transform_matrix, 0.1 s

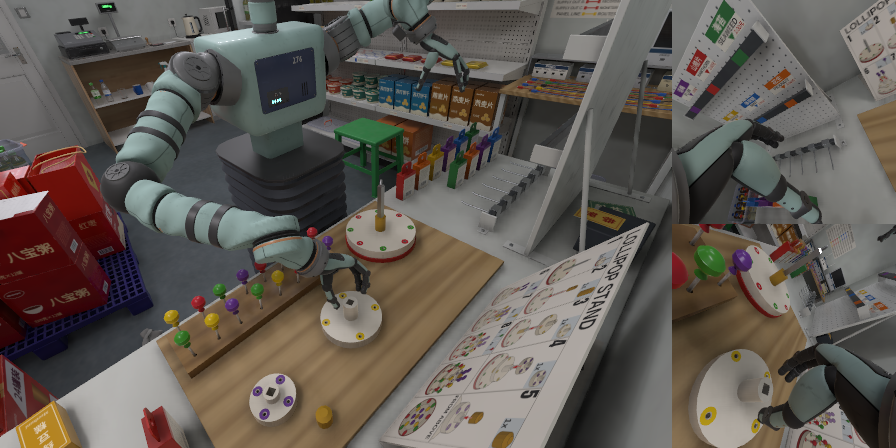R 538 -251 95, 30 -2 -95, 10 99 1, 46, tips 13 10 105, 18 68 106, 3 69 105. L 421 201 357, 0 0 -100, -87 -50 0, 81, tips 13 10 103, 18 -89 104, 3 -90 105. Base. Camera 838 -525 577, -60 52 -61, 69 72 -7
right matrix: -0.947 0.101 0.303 0.538 0.099 0.995 -0.022 -0.251 -0.304 0.009 -0.953 0.095; gripper: 0.046; thumb: 0.013 0.010 0.105; index: 0.018 0.068 0.106; middle: 0.003 0.069 0.105
left matrix: 0.500 -0.866 -0.003 0.421 -0.866 -0.500 0.000 0.201 -0.001 0.003 -1.000 0.357; gripper: 0.081; thumb: 0.013 0.010 0.103; index: 0.018 -0.089 0.104; middle: 0.003 -0.090 0.105
base: 0.000 0.000 0.000

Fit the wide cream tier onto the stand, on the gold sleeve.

right matrix: -0.946 0.103 0.306 0.537 0.100 0.995 -0.027 -0.251 -0.307 0.005 -0.952 0.095
left matrix: 0.500 -0.866 -0.003 0.421 -0.866 -0.500 -0.001 0.201 0.000 0.003 -1.000 0.357
